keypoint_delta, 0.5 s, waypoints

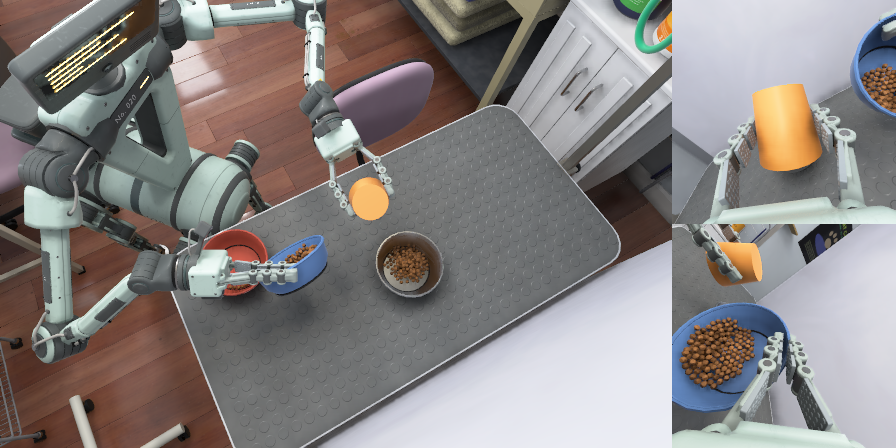R -76 725 200, 100 4 1, 3 -69 -72, 5. L 76 746 355, 44 11 -89, -87 30 -39, 72. Camera 1779, 1 93 38, 100 -1 0

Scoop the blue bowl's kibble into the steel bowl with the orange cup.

R514496543491543497494555499 L416492548499467499487492492
